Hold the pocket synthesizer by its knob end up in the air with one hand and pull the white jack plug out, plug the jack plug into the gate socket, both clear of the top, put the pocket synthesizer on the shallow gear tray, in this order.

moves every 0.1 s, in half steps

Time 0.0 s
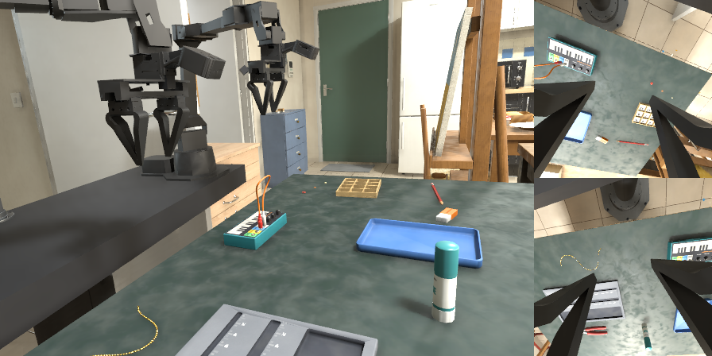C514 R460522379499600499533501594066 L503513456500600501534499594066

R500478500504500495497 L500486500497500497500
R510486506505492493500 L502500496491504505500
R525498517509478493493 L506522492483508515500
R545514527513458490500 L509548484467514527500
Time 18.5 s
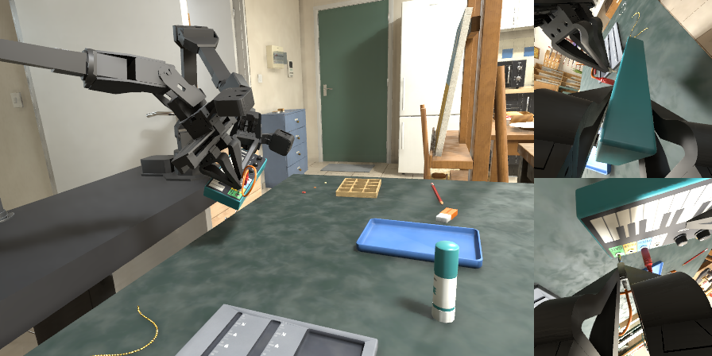C514 R489539398550585516535463586007 L487539417501548412469584545023

R481516514504498500500 L505450489486500496500
R480516516506498500500 L507446488
R477518519508498501500 L508440486484498498500
R474520522507498503500 L509436484483498499500
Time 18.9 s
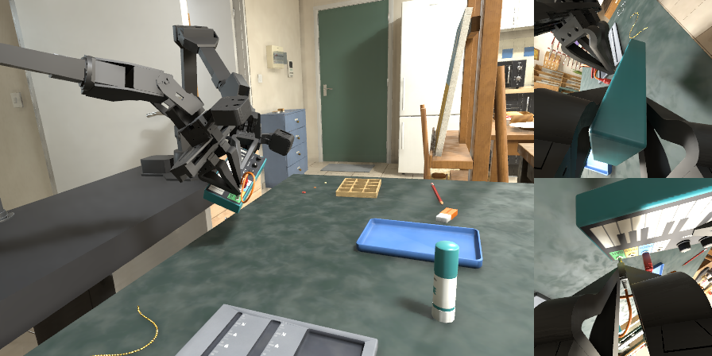C514 R488542399551584517536461585007 L487539417501548412471584545024

R468522524508498506500 L510430482481498499500
R464530528508498506500 L508426480478498500500
R461538531510498508500 L511422479
R461538531 L511420479
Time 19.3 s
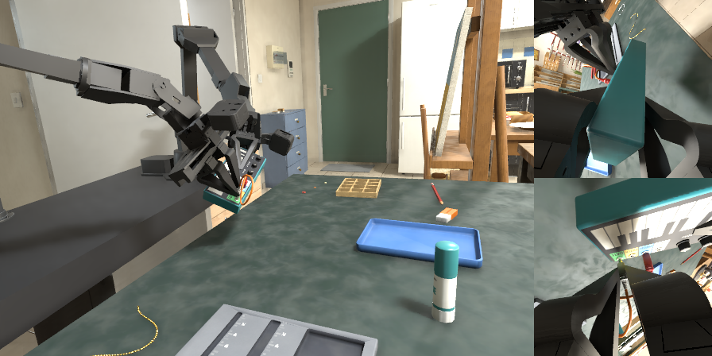C514 R487542399552583520536457582007 L487539417500548412471584545024

hold
hold
hold
R479496524498494504500 L512430481481496499500
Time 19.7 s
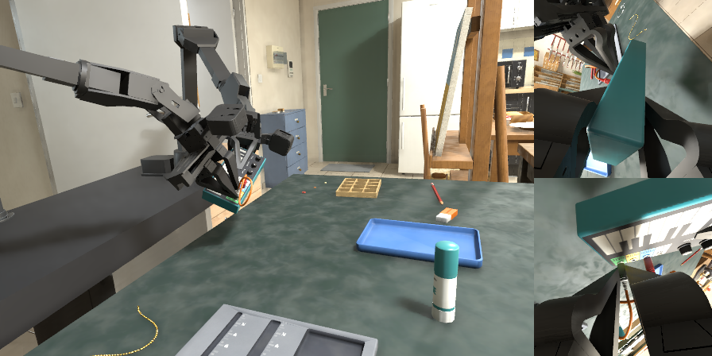C514 R487543400552583522537455582007 L486539417500548412470584545024

R492468520498492499500 L511438483484496498500
R501454513494492498500 L512446488486496498500
R509450510495492496500 L513454490489496495500
R515448506494494493500 L510466496493498495500
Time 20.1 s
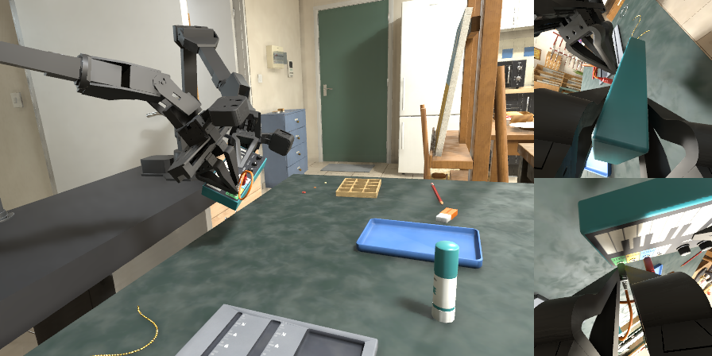C514 R487541399551584519534460585007 L487539417500546411469584544024

R519446501495494491500 L507474499496498494500
R519450501 L505476498
hold
hold
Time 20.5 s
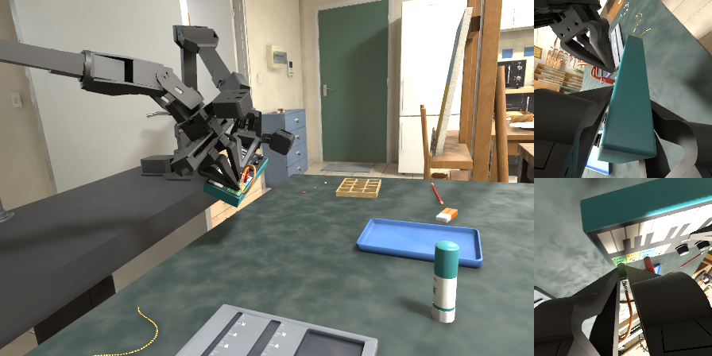C514 R488539399550585517532463587007 L488538417501546411469584543023

hold
R510454502 L502472496495500496508
R509452504 L502468496493500497500
R512466503505500493500 L502466494
R516482502503500497500
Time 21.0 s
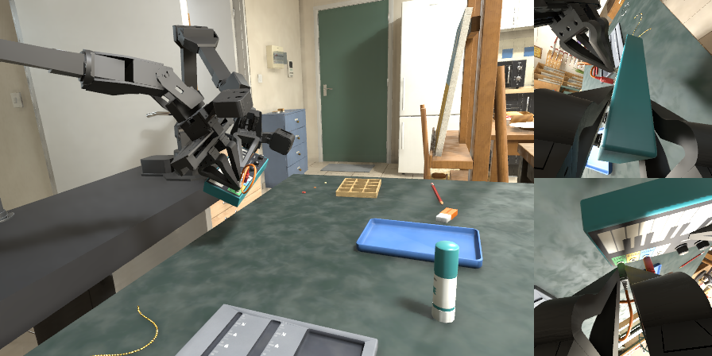C514 R488539399550585517532463587007 L488538417502546411469584543024

R520486504
R524488504
R523486503
R521486502 L500466494493500497490
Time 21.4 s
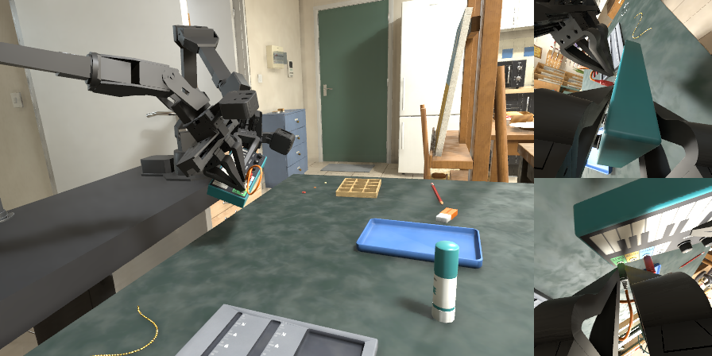C514 R490540399550585517532463587007 L488538417502546411469584543024

R516484502
hold
hold
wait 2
R503464499504500495510 L502466494
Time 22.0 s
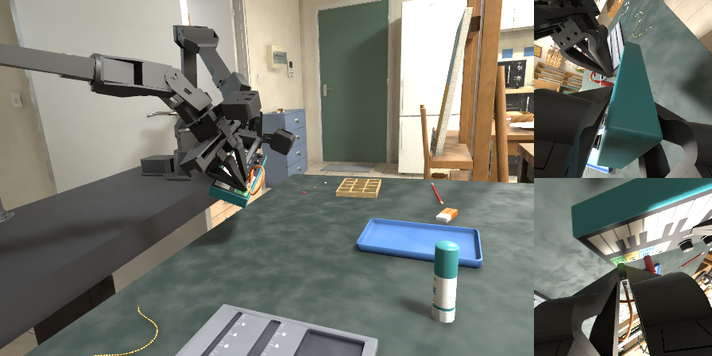C514 R491540399550585517532463587007 L488538417502546411468584544023

R497448497505500493500 L503466497
R490438494
R482424492
R472396490
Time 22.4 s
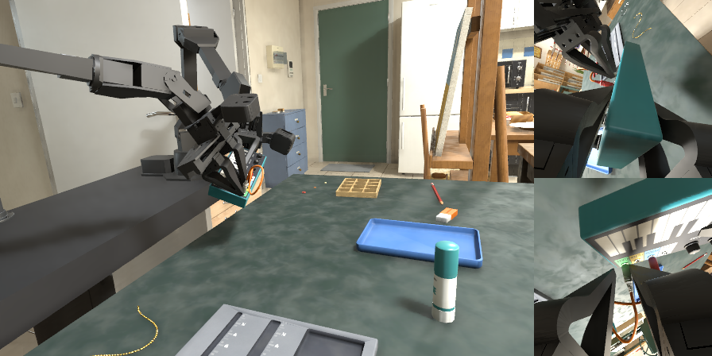C514 R490541399549586517532464588017 L488538417501546411469584544023

R463376485506500490505 L512468496493496495500
R465370481509498489500 L541472491498488490500
R467378480509496489508 L575476481502478484500
R465388466 L611472468507468479500
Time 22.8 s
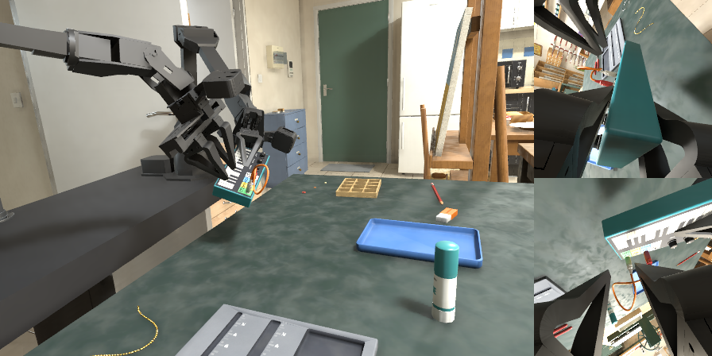C514 R485531396550585518531463587030 L491538417506547412470585543023

R460394444506496490509 L636476459510460476500
R457400421 L649478454511456474500
R458408409506500492500 L655480452513454473500
R461420406506502492500 L655480450513452475500
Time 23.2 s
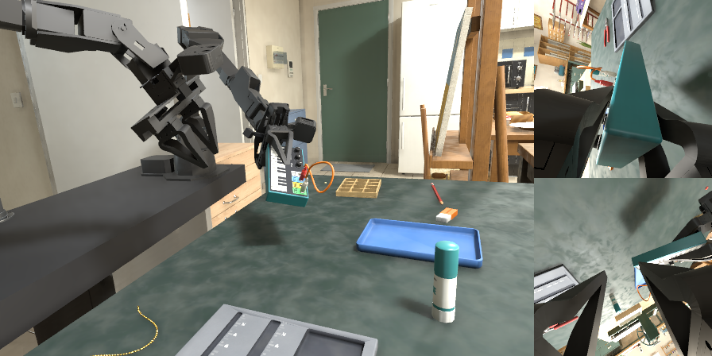C514 R478523387550585519530463588039 L512537411531552420471585544023

R466430410505504493500 L653480449512452477500
R472438421 L648484451511452479500
R479444437506504492500 L643490454512450481500
R487450458 L647488455510448482500
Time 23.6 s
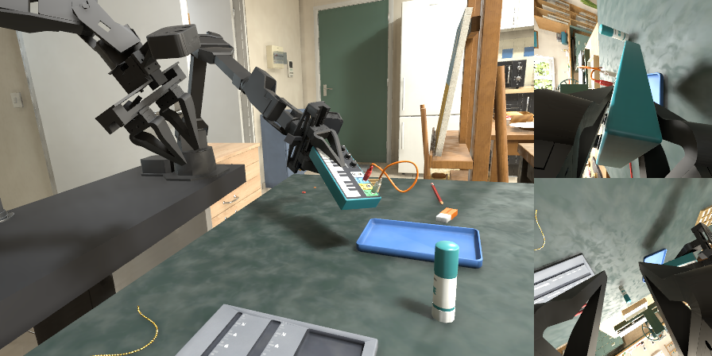C514 R474520374549585518532464588039 L536538404556553436469584544023

L643488454507448483500
L633494456504450484500
L620498461502452486500
L593500469498460488500
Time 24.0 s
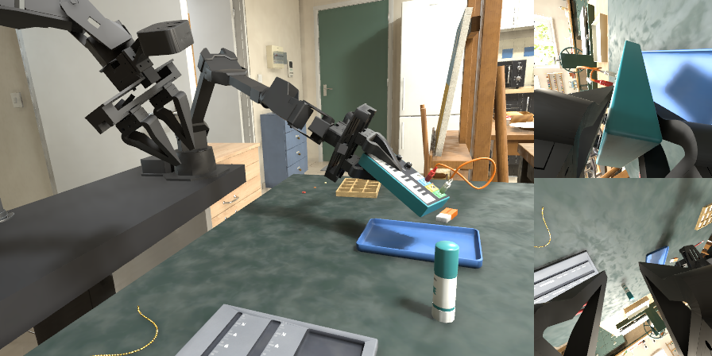C514 R473519372550585517532464587039 L557541399575552458464585539023

L566496476495470491500
L537486483
L519476486
hold
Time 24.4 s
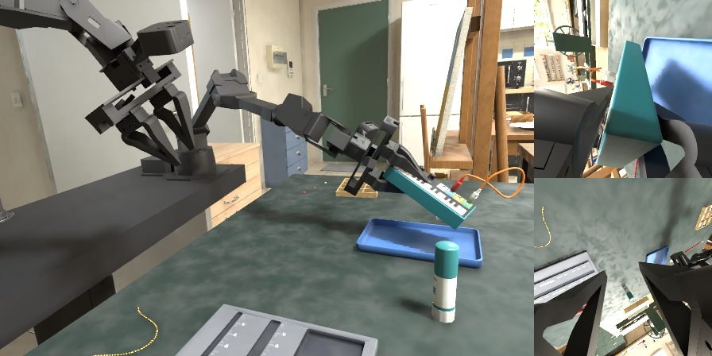C514 R473519372550585517532464587039 L565545397581550468461585534023

L504464491
hold
hold
L503476493496500494500
L503494493
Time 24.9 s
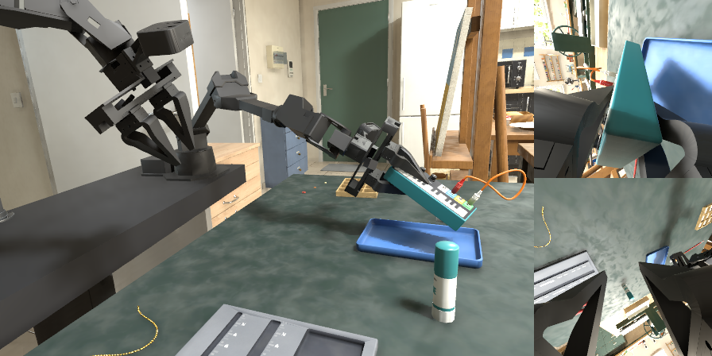C514 R473519372550585517532464587039 L566546397580550468460585534023

L501506492497500492500
L500510489
L499510491
L499506491499502493500
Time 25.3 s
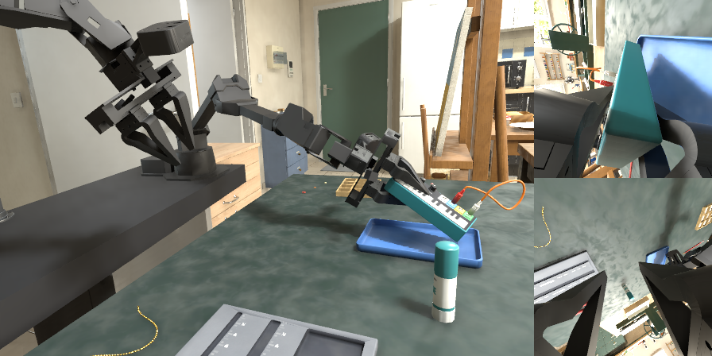C514 R473519372550585517532464587039 L566551397582549469461586533023

L499502491
L499498491
L503492488496502494500
L504484486494502493508
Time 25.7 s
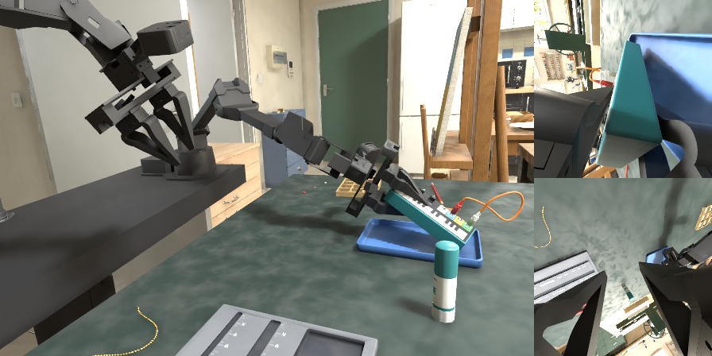C514 R473519372550585517532464587039 L566555397582548470462586534023

L505476487
L505466487494502493513
hold
L502464490495502496516
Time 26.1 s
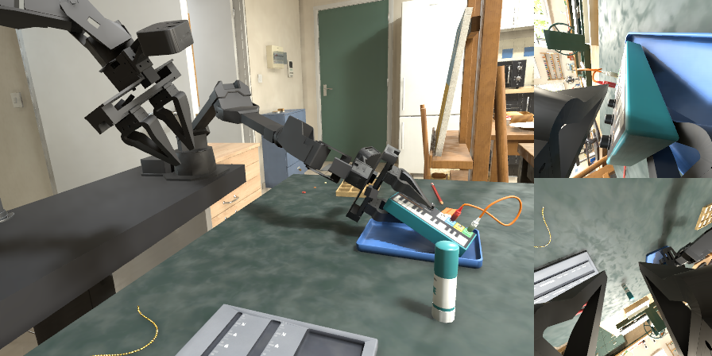C514 R473519372550585517532464587039 L566557396582548469462586533036

R499458497 L502468494500502500500
L502472501506500507513
L498472499516506509500
L493476495527510509500
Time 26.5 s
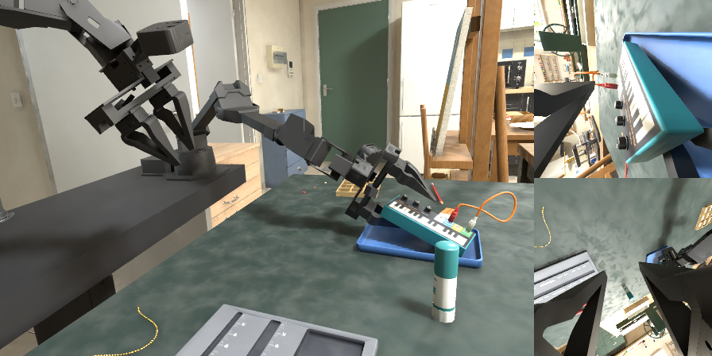C514 R473519372550585517532464587039 L565557397580552471460583538066

L492482499530510512500
L491484505525506517500
L487466505514504514500
L484438502501502507500
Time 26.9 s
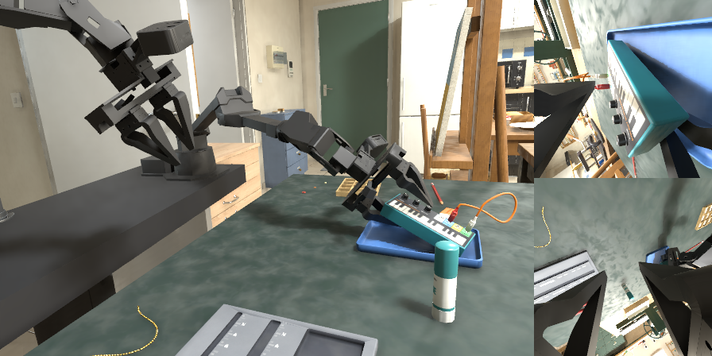C514 R473519372550585517532464587039 L563558398573564477455571554066

L486428503
L486416503493500497500
L493402497
hold
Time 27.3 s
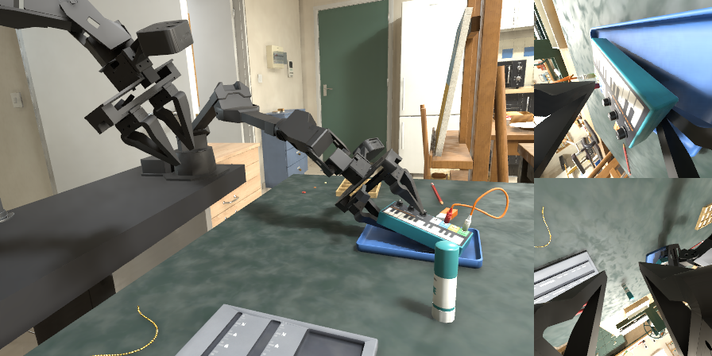C514 R473519372550585517532464587039 L560561400570568479451567555066

hold
hold
L499416491488502493500
L493420495488500497500
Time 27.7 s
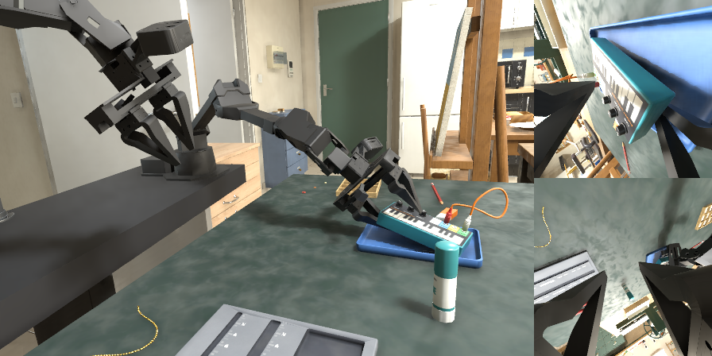C514 R473519372550585517532464587039 L560561401570568479451567556066

L489422500489498500500
L488424502491496501500
L492424503491496501500
L495424502491496501500
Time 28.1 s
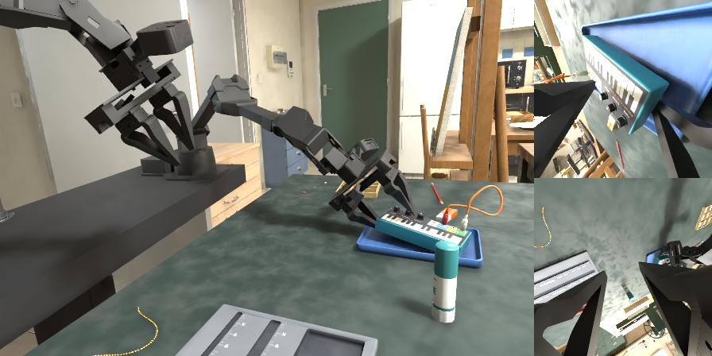C514 R473519372550585517532464587039 L557562403567571481447565555066

L497422501489496500500
L499422502492496499500
L499420502492498499500
L496418500494498498500
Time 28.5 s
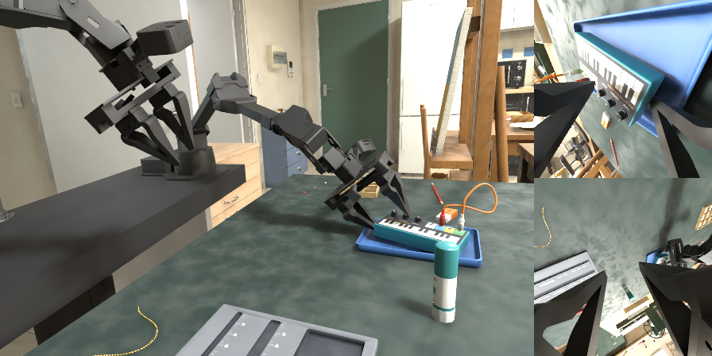C514 R473519372550585517532464587039 L556563404565574483443562555066

L496414498494500498500
L494410498494500498500
L491404501
R499458497504500491514 L490394504493500497500
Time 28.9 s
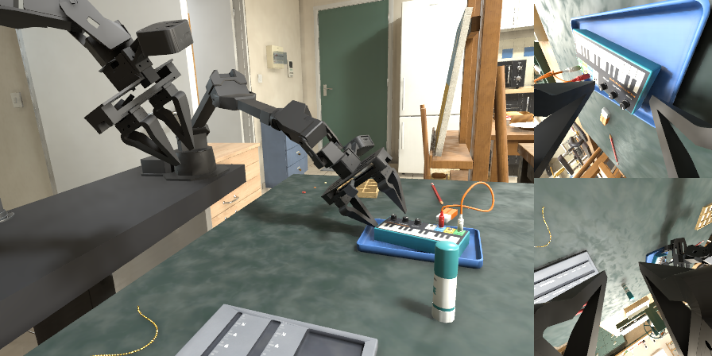C514 R473519372550585517532463587039 L554562406563576485442559556066

L485382509493502497500
R499458497504500491515 L479374515
L469364522493502495500
L460356529
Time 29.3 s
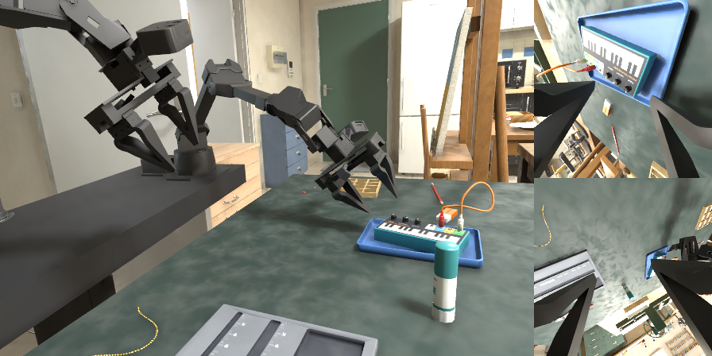C514 R473519372550585517532464588066 L551554409561578486441557557066

L456356532492502494500
L458362532
L466376529
L475394524490502492500
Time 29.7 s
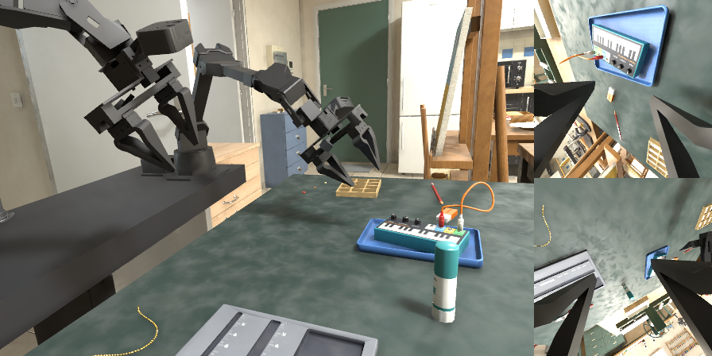C514 R473519372550585517532464588066 L545542415561578485441557557066

L485412515
hold
hold
hold
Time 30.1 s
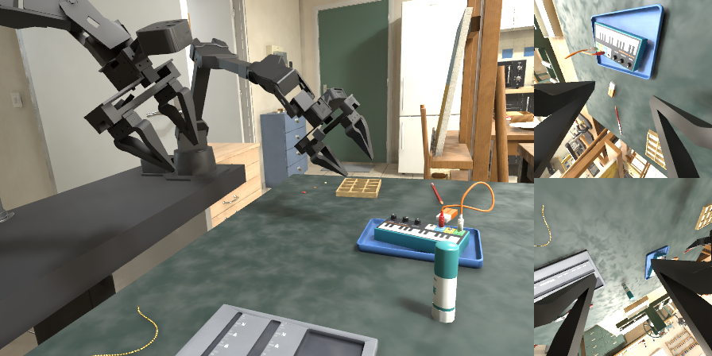C514 R473519372550585517532464588066 L543539417561578485441557557066

L500438496
hold
hold
hold
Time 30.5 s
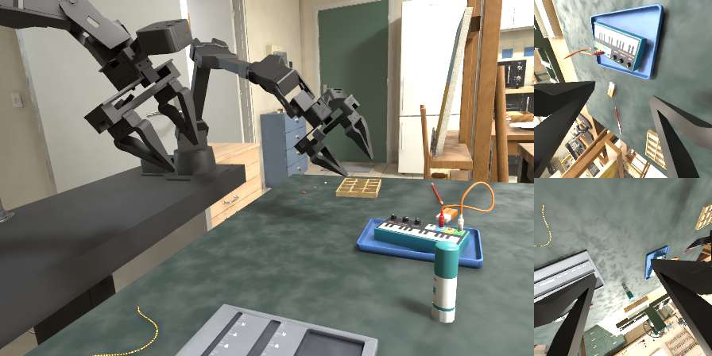C514 R473519372550585517532464588066 L543539417561578485441557557066

hold
hold
hold
hold
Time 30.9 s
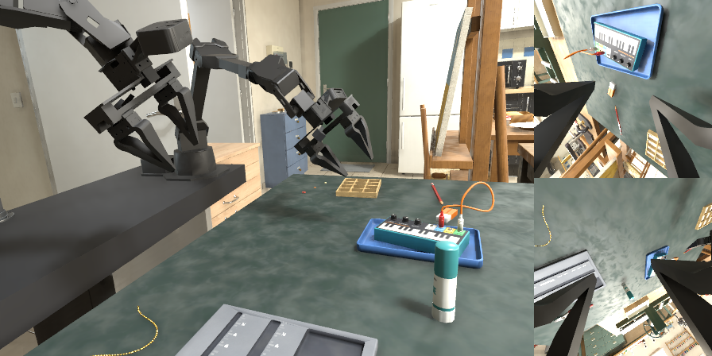C514 R473519372550585517532464588066 L543539417561578485441557557066

done
